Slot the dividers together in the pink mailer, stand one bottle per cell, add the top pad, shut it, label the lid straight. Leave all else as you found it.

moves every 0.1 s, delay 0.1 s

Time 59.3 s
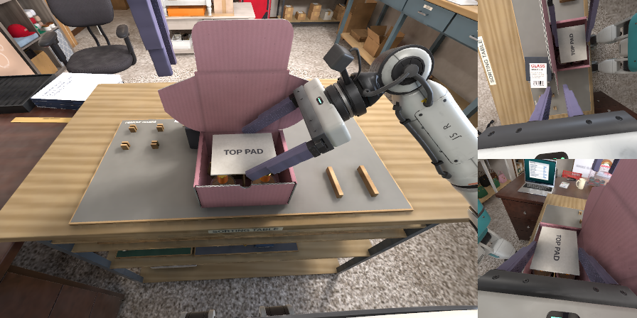C551 R504577320421562496495500600107e606574281 L469541337506600500505500400030e415493284 E497550

R500513500500500500510
R500507500500500500504
hold
hold
hold
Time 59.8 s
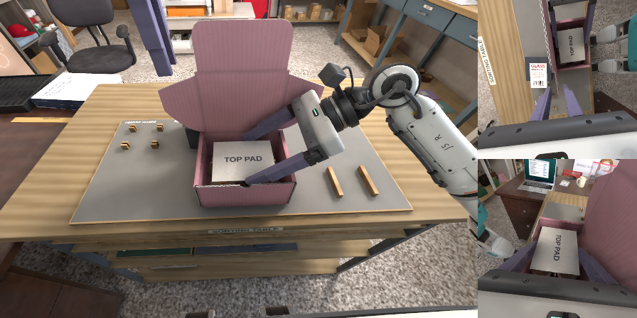C551 R504582320421561496495500600117e606576278 L469541337506600500505500400030e415493284 E497550

hold
hold
hold
R500487500
R502473500500500500460
R509464496500500498460
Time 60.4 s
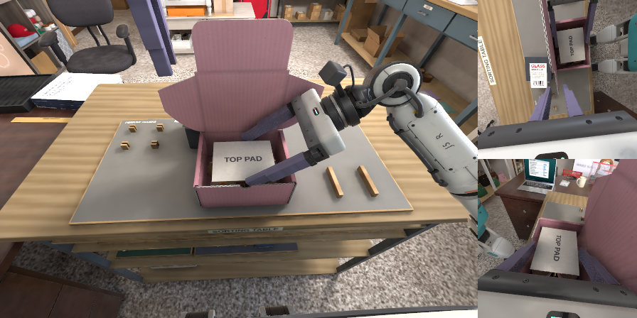C551 R504577320421561496495500600101e606573280 L469541337506600500505500400030e415493284 E497550

R516459493501500495460
R524457497501500489460
R528459502501499483460
R530466509500500477460
R530471516500501472500e482434529
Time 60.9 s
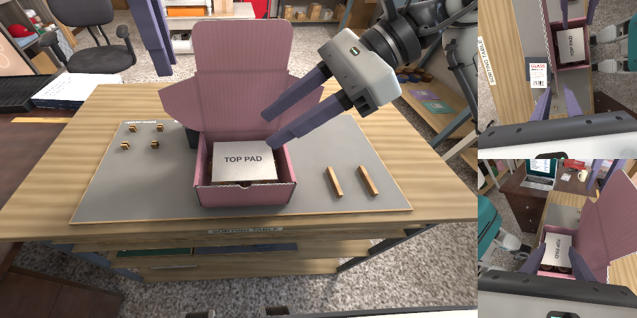C551 R516555319435576497495499600037e604552293 L469541337505600500505500400030e415493284 E497550

R529472525501500470500e481425522 Le500501500
R527471532502500471500e475425515
R524472536502500474500e473429506
R520477535502500478500e474434498
R514487526502500484500e479455496
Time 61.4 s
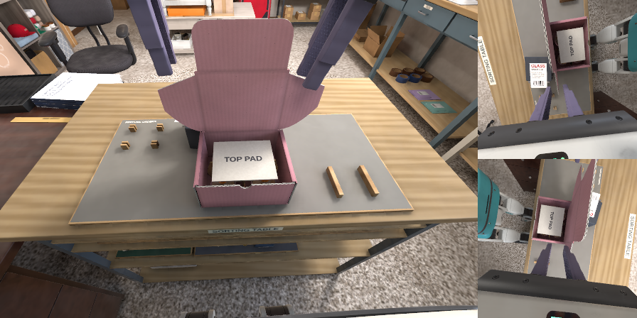C551 R529541333478598498495501600030e594520299 L469541337505600500505500400030e415493284 E497550

R508498515502500491500e489478497
R503507508502500496500e498493498
R500509503e503498498
R499506500
hold
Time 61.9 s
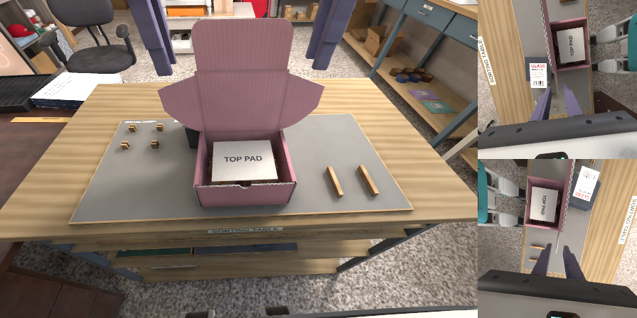C551 R533541340495600500495500600030e589507298 L469541337506600500505500400030e415493284 E497550

hold
R499511500e504501499 L500511500
R499521500e507501498 L501521500500501500500
R499522501499500500500e507500497 L501523501
R499518501e505498497 L501518501500501500500
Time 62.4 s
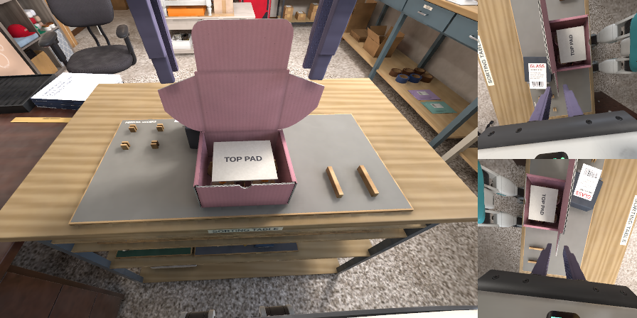C551 R533546340495600500495500600030e591507297 L469546337505600500504500400030e414494285 E497550

R499515500e504500498 L501515500
R499512500500500500470 L501512500500500500470
L500506500
R500502500
hold
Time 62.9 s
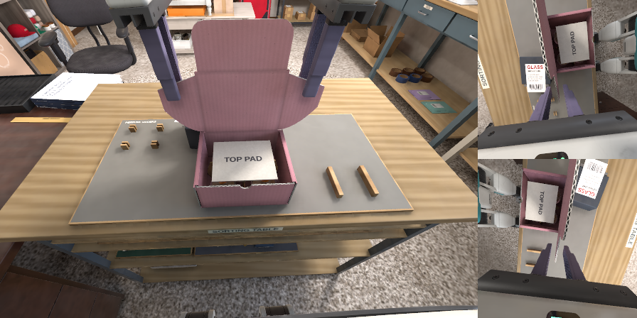C551 R532553340495600499495501600020e592508297 L469553337505600500504500400025e412497286 E497550

hold
hold
hold
hold
R500500499500504500500 L500500498500497500500
R500500497500508500500 L500500496500493500500
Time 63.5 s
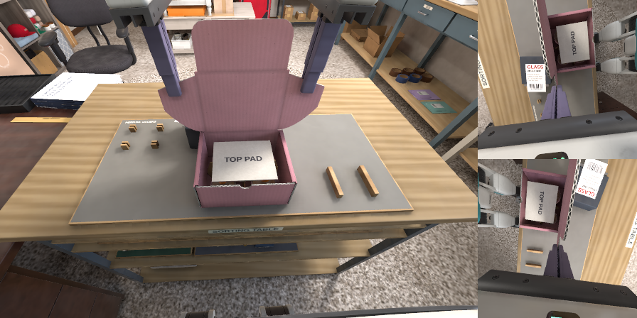C551 R532553340495600499496500600002e592508297 L469553337505600500505500400002e412497286 E497550

R500500495500514500500 L501500494500487500500
R499500493500520500500 L502500492499481500500
R499500492500523500500 L502500491499477500500
R498500491500524500500 L503500491500476500500e499490493
R497500491500525500500 L504500491500475500500
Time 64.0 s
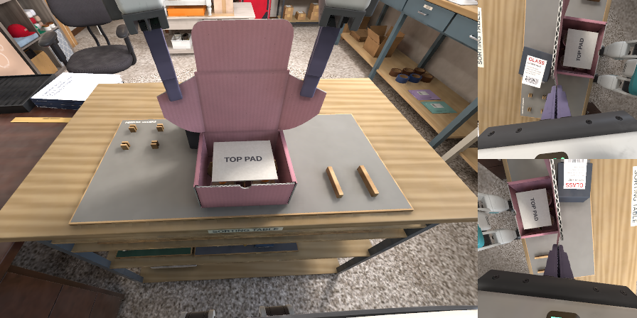C551 R532553336495600502533499594002e595506295 L470553333505600503541501409002e410494283 E497550

R496500492500525500500 L505500492500475500500
R495500492500525500500 L506500493499475500500
R494500492500525500500 L506500493499475500500
R494500493500524501500 L507500494500475500500
R493500493500524501500e497491497 L507500494500475500500
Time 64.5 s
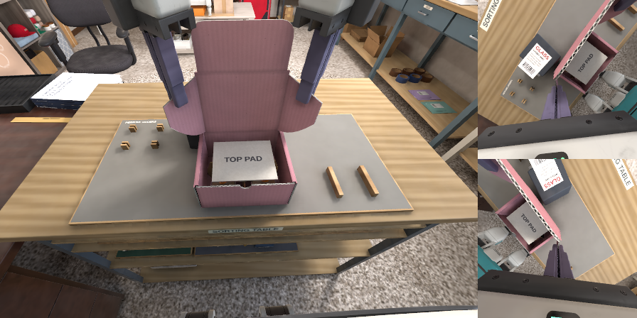C551 R529553332497600505573499569002e595504293 L473553329503600505578501438002e411489280 E497550

R492500494500524501500 L508500495500474500500
R492500494500524501500 L508500496500474500500e511489496
R491500495500524501500 L508500497500475500500e512489496
R491500495501524501500 L508500497501475500500e511490496
R491501493504524501500 L508502495504476499500e507489492
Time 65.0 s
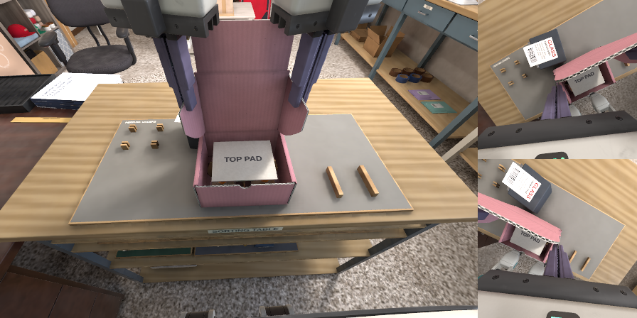C551 R525553329498600507596499528002e593499292 L478553327501600508598501481002e416484278 E497550

R491503491508522502500 L508503492507477499500
R493506488512517503500 L506506489512482499500
R495508486516512503500 L504508487516488499500
R498510484519506502500 L502510485519493500500
R499512485519502502500 L501512486519497501500
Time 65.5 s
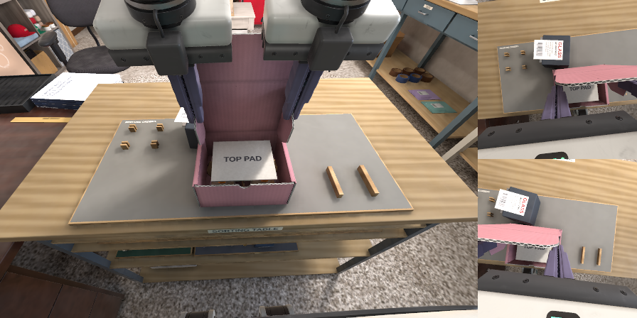C551 R522557323499594533600501500002e597495287 L481557320498594533600499509002e417474267 E497550

R500513487519500501500 L500512487519499501500e507484481
R500512488517500501500 L500512488517500501500e508490489
R501510491512500501500 L500509491512500501500e508496497
R501507494507500501514 L501506495506499501500e506499502
L501503498502499500500e502501503
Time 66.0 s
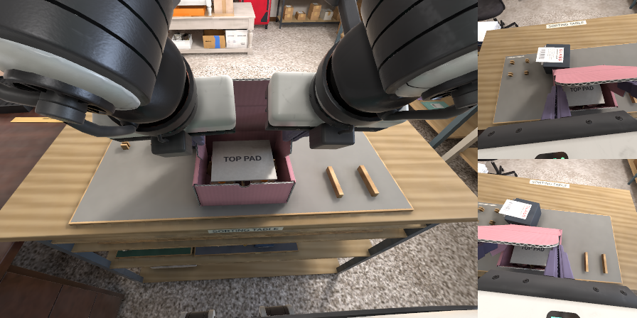C551 R523562318497581558600503501002e598493285 L481562315497581558600497509002e420469261 E497550

R500502498
hold
hold
hold
hold
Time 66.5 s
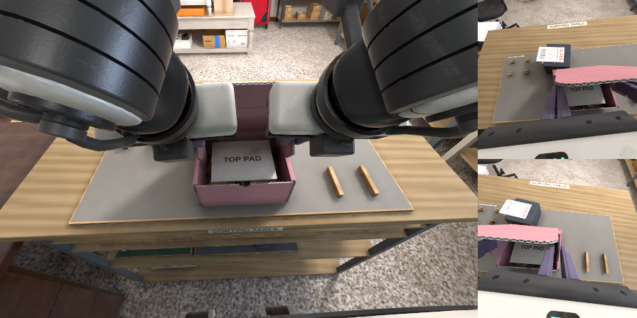C551 R523563317497581559600503501016e598493285 L481563315496581558599497510002e421469262 E497550

hold
R501492489
R502484480499500501514
R504484482496501506500
R507489488490502512500
R512489492484503519500e549529475
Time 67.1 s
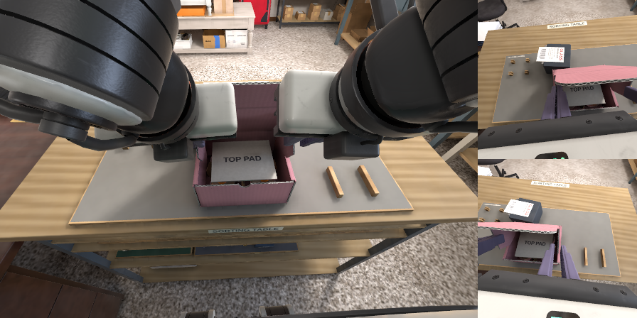C551 R524557310492583555600510500016e606494279 L481563315497581558599497510002e421469262 E497550

R515486493481504524500
R516484494480504525500
R515485495480504525500
R512486497480504525500
R508487499480504525500
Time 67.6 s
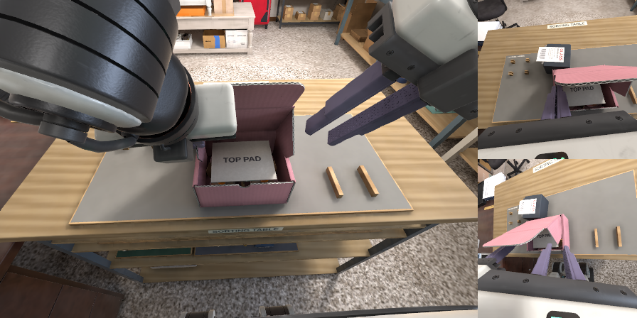C551 R532549307455586525585549481030e629516262 L481563315497581558599497510002e421469262 E497550

R504489500480504525500
R502491501480504525500
R499491504480504525500
R497490506480504525500
R494490507480504525500
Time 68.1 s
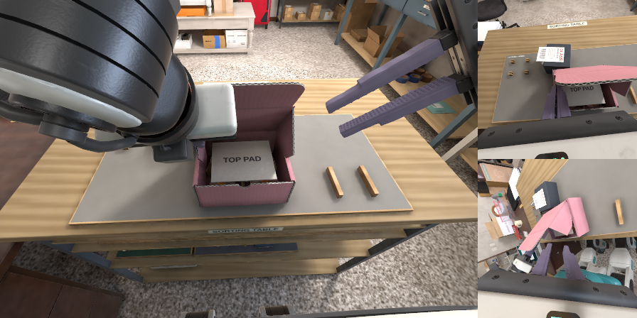C551 R533543308420560500552571452030e634527254 L481563315496581558599497510002e421469262 E497550

R492490507481504525500
R490491508481504525500
R489491508481504525500
R488492507482503523500
R487493506485503519500
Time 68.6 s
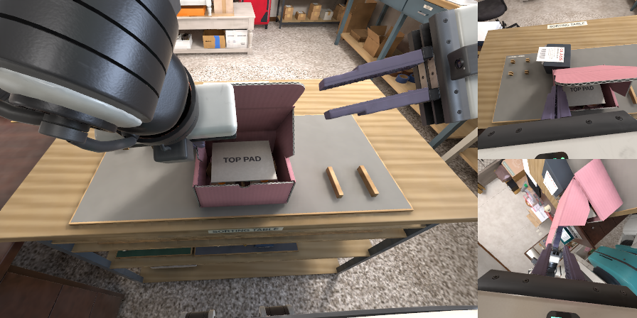C551 R528538312401515493515563424030e635533254 L481563315496581558599497510002e421469262 E497550

R483496503491502511500
R479499500e496497511 Le501500499
R480500499
R485499499500500500470
R492500499
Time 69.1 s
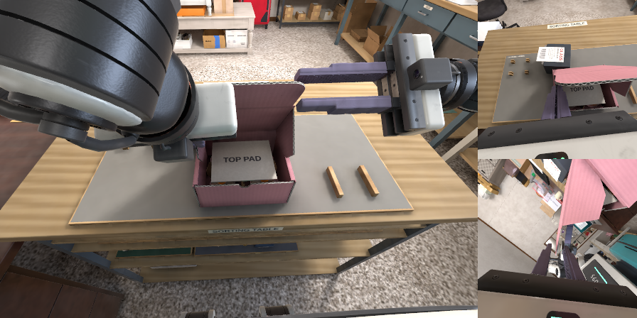C551 R518537313400500494505555417030e633533259 L481563315496581558599497510002e421469262 E497550

hold
hold
hold
hold
L501500500501501500514
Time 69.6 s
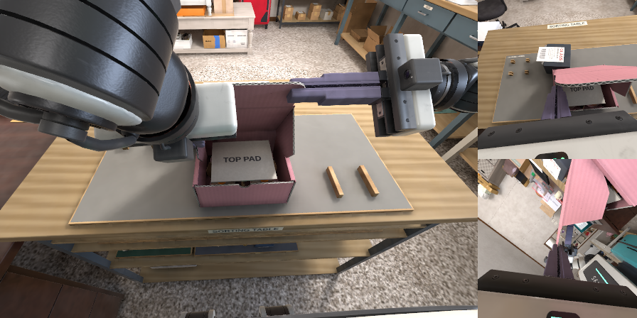C551 R517537313400500494505555417002e633533260 L481563315496581558599497510002e421469262 E497550

hold
hold
hold
L501500500500500500500
hold
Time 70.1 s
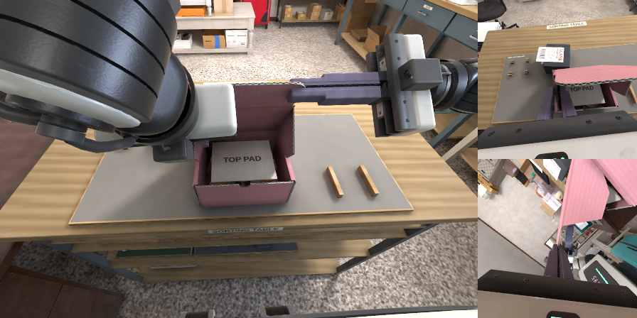C551 R517537313400500494505555417002e633533260 L482563315497581559600497509016e421469262 E497550

hold
hold
R501502497505500500500 L498493491
R501504494511500500500 L495487483e485500492
R501508491519500501500 L484488482e471507494
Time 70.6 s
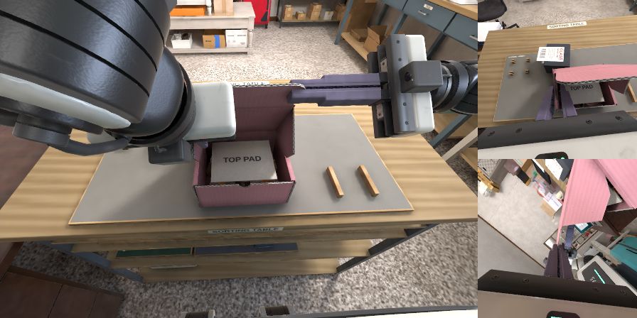C551 R517537312400500495504562421002e633533259 L481560311497581559600497509016e418469260 E497550

R501512488526500501500 L472493487500501500484
R501514487530500501500 L473497493499504501500
R501516489532500501500 L481499496498509502500e463519497
R501517491533500501500 L490501497495518504500e462528504
R501518492533500501500 L495503497493525506500e464530503
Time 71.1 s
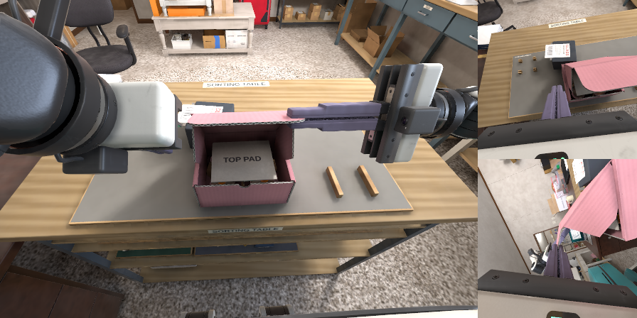C551 R517545306400499495501594466002e635536254 L469558307504583556600500493000e396479257 E497550

R501519494532500501500 L499503496493529504500e466531498
R500519496532500501500 L503502494493531500500
R500519498533500501500 L504502494495531496500
R500519500533500501500 L506501495498531493500
R500518502532500501500 L508500495501530490500
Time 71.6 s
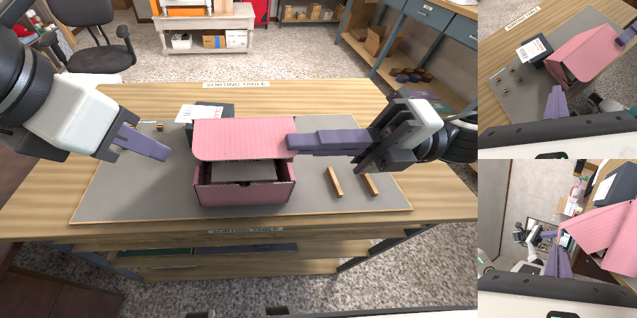C551 R517555303400499495498596527002e635539253 L471559304533587537580495440000e378499254 E497550

R500518503531500501500 L509500495504529487500
R500517505531500501500 L509499496506529486500
R500514506529500501500 L509498496508528486500
R500510505521500500500 L509497496510527486500
R500507504514500500500 L509497496512527486500
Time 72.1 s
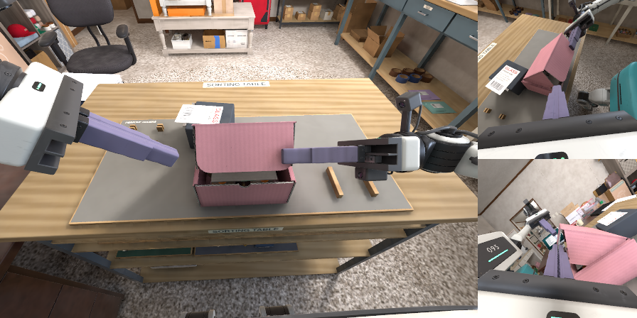C551 R517563306400499495496569572002e633543256 L475558301569570519536490407000e367520246 E497550

L509498497511524488500
L511498498509520491500e502504508
Re500497502 L523499499506512495500e508495520
L536500502503505498500e514489531
L544502503
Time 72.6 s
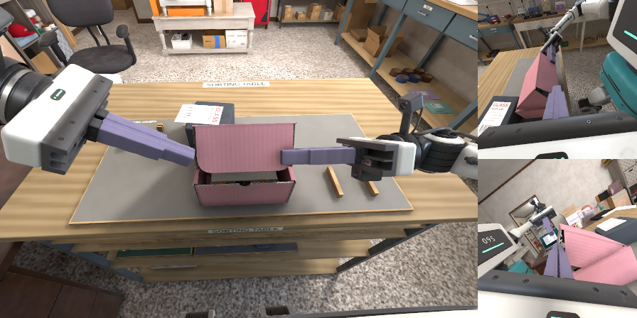C551 R517563306400500495496565576002e633542257 L486557301582557505506500400000e370521254 E497550

L544503505
L534504506
R500501501501500500510 L521505507
R500501501501500500508 L509503505
L502501502
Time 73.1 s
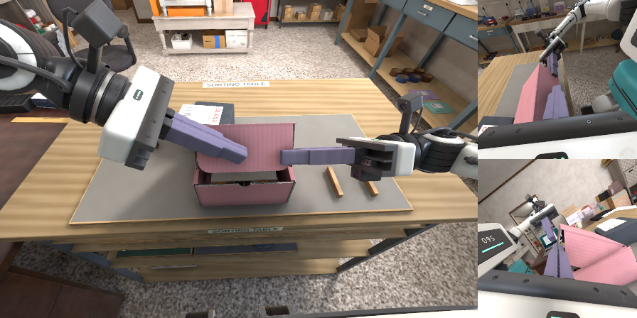C551 R517564306400499495495564577002e633542257 L502559303582557504505500400000e379516268 E497550

hold
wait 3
R500500500
hold
hold
R514500501
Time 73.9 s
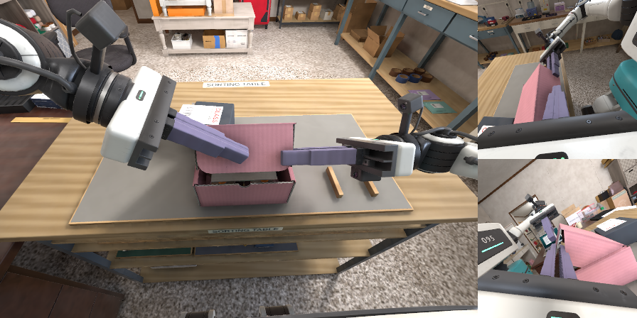C551 R517564306400500495496564577009e633542257 L502559303582557505506500400000e379516268 E497550

R526499502500500499495
R525495504502499499490
R517488508504499498500
R509475517508499496500
R503464524512498495500
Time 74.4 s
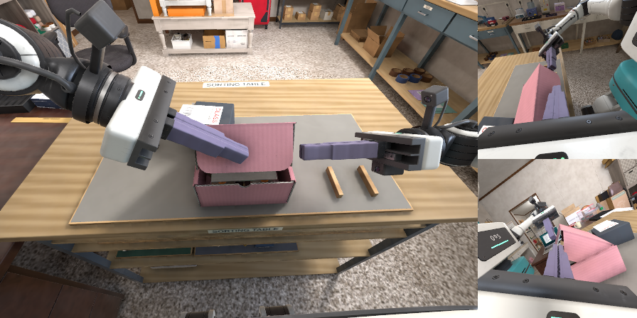C551 R527560309400503494497561580000e635539253 L502559303582557505506500400000e379516268 E497550

R495466526513498495500
R488475526514498495500
R480486524517497495500
R473496522519497495500e485496532
R468507521521497495500e484497530
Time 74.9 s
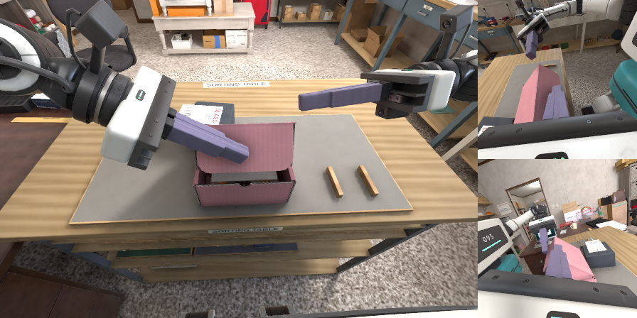C551 R521546323402515491497535594000e629537268 L502559303582557505506500400000e379517268 E497550

R465515519522498495500
R465521517519498496500
R468523513515499497500
R479520504509500498500
R491515495504500499500
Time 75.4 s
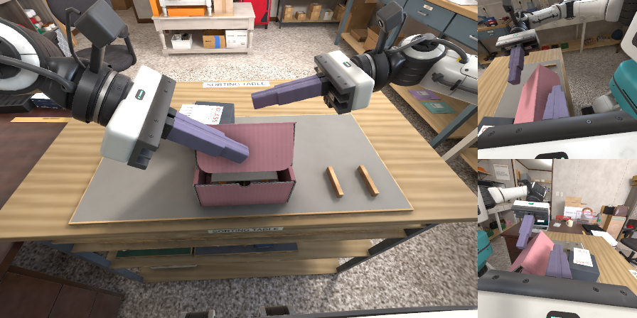C551 R503555331403525494494502600000e620540281 L502559303582557505506500400000e379516268 E497550

R498512491
R501509492
R501505495
R500502498
hold
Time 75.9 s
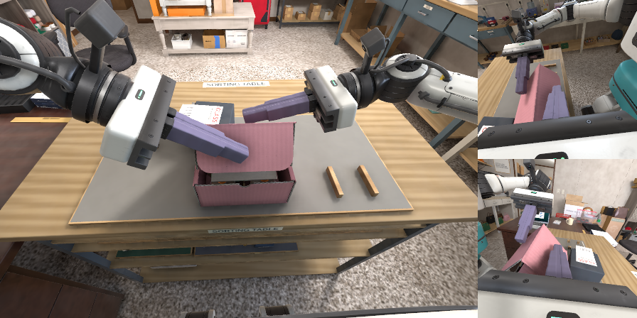C551 R502560328403526494494500600000e621541279 L502559303582557505506500400000e379516268 E497550

hold
R500501500 L500503501
R500502498 L500505501
R500503497 L500509500
R500504496 L500512500
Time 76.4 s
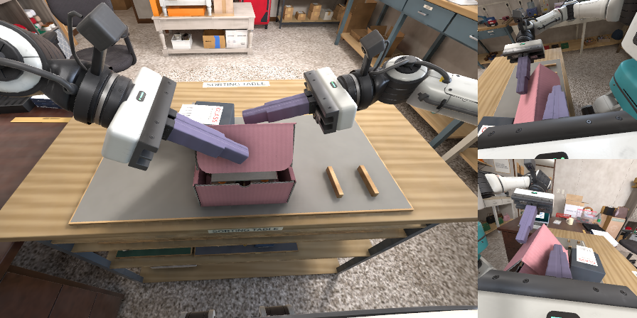C551 R502561328404526494494500600000e621541279 L502560304582557505506500400000e379517268 E497550

R501505496 L500513501
R501506496 L500514502
R500506496 L500514501
R500507495 L500514500
R500508495500500498500 L500515498e500501501
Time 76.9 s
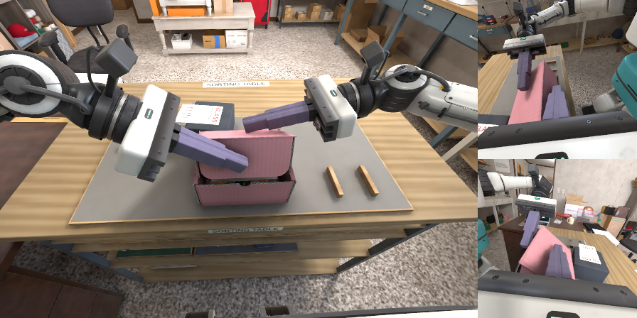C551 R502564325404526494494500600000e622543277 L502567304582557504505500400000e379520270 E497550

R500508496501500496500 L499513498e500499500
R500509496501500494500 L498507497
R500510496500500493500 L496502496
R500511496500500493500 L494496495
R500511497500500493500 L493493492
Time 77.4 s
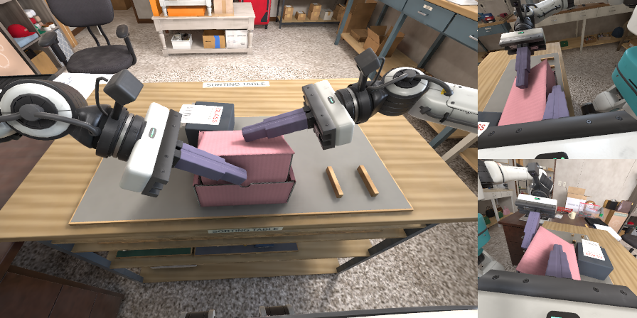C551 R502568322406534495495500600000e623540277 L501572301582557505506500400000e377520268 E497550

R499511497500500492500 L494492491
R499511498500499492500e496489506 L495493493
R499512496500499493500e497489505 L496494494
R500512493500500493500 L497496495
R500511491500500495500 L497496495
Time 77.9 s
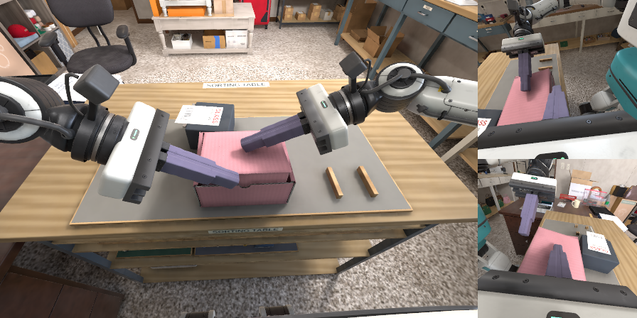C551 R502574321412546495494500600000e621535279 L498568297582557505506500400000e375520263 E497550

R500508492500500497500 L498496496
R500507494 L498497497
R501505496
hold
R500501499
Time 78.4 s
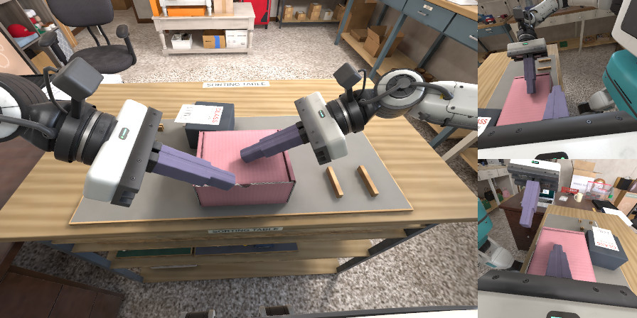C551 R502577317413550495494500600000e622534278 L497567296582557505506500400000e374520261 E497550

R500494500 L500500500
R500486500
R499481500
R499483500
R500490500
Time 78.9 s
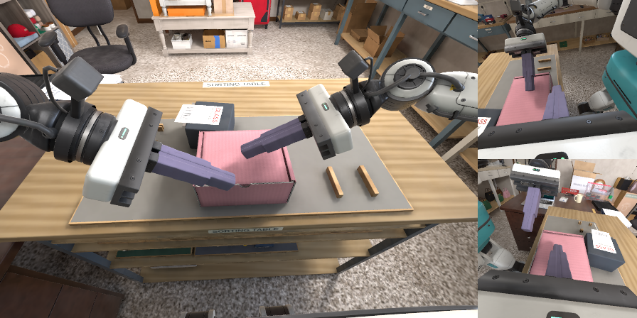C551 R502571317414550495494500600000e622532278 L497567295582557505506500400000e374520261 E497550

hold
hold
B499500501
B493500511
B483500529
R499499498 L499500498 B474499544
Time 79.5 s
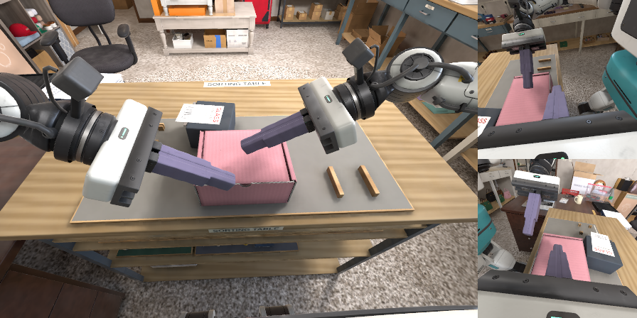C551 R502570317413550495494501600000e621532278 L497567295582557505506500400000e373520257 E497550

R498499498 B470498550
B472499546
B481500532
B492500513
R502501502
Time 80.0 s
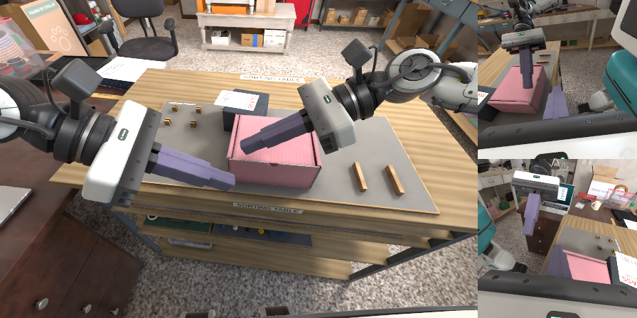C550 R502569317414550495494500600000e622532279 L497567295582557505506500400000e374520262 E497550

hold
hold
hold
hold
R502500501 L500500502499499499526
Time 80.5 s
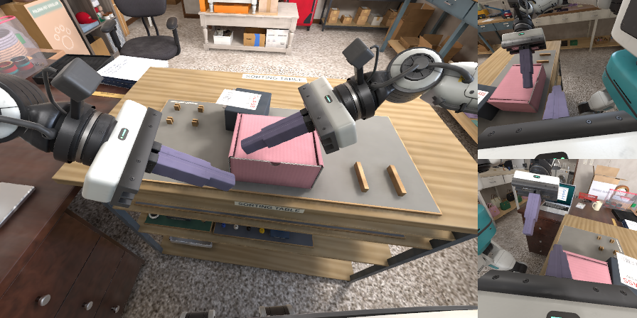C551 R502569317413550495494500600000e622532278 L497567295582557505506500400000e373520261 E497550

R514498506500502499500 L498502511494496495500
R528497512500504498500 L495504521488492491500
R541495517500506497500 L492505531484488487500
R550494520500507496500 L490504538481485484500
R553494522500507496500 L489504540479484483500
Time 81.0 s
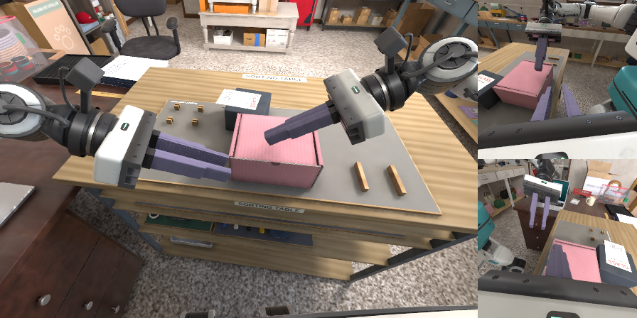C551 R519567324416553502503500600000e628532268 L494569308591542508520474406026e371531260 E497550

R551495521499507497500 L488504541479484483500
R541495517499506497500 L487504542480484484500
R529496512500504497500 L486504543480484484500
R515499507 L486505545479484483500
L487508546479484483500e507523506
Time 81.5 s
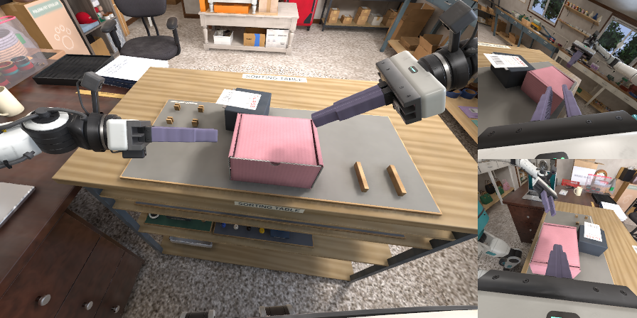C551 R539565332419557510512500599000e632532261 L486571332595518524530432433026e372545261 E497550

R500500501 L488510546480484483500e509522508
L489511546480484483500
L489512546479484483500
L490512545479484484500
L491512544479485484500
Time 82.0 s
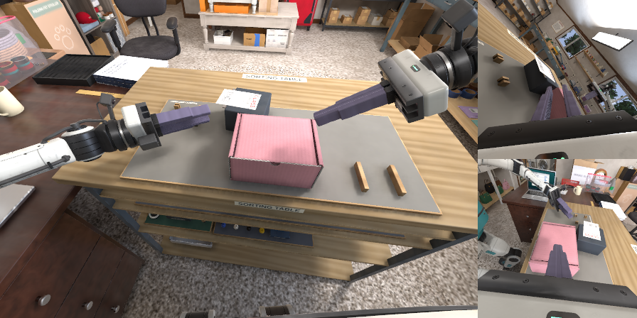C551 R539565332419558510512500599000e632532261 L480577358588502548516405474026e379557266 E497550

L492512541481485485500
L496509532485488488500
L501505522490492492500
L505502514495496496500
L507500508
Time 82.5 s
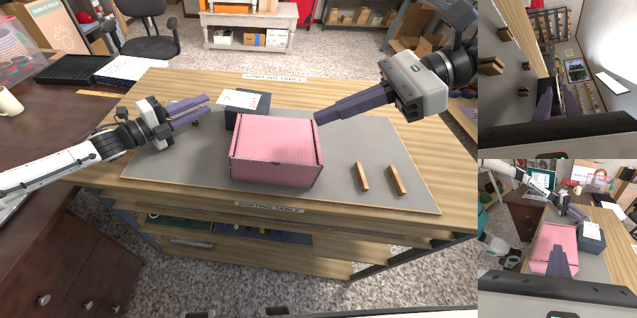C551 R539565332419558510512500599000e632532261 L479582373578499562499400500026e385565270 E497550

L505499504
hold
hold
hold
L507500506
L515500512
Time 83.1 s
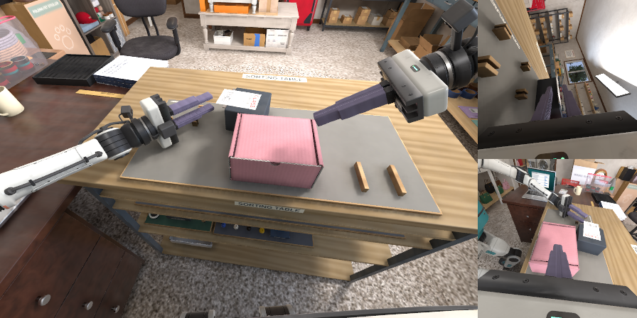C551 R539565332419558510512500599000e632532261 L480582374578499563499400500026e387565271 E497550

L517499513
L514500511
L511500509
L508500507500499501474
L505500504
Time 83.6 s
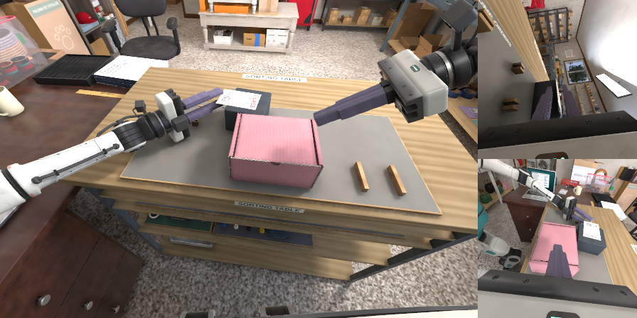C551 R539565332419558510512500599000e632532261 L487581380578499563499400500026e393566277 E497550

L501500501500500500500
hold
hold
hold
L500500500
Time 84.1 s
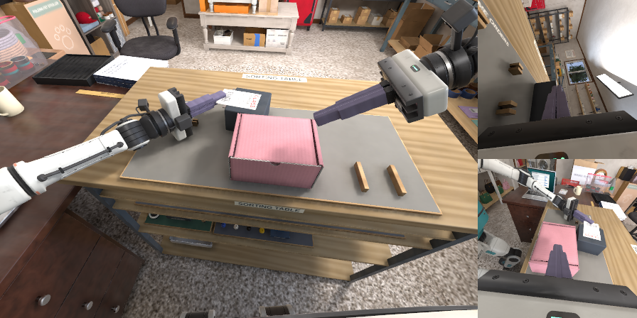C551 R539565332419558510512500599000e632532261 L489581381578500563500400500000e394566278 E497550

hold
hold
L500487500
L500475500
L500472498
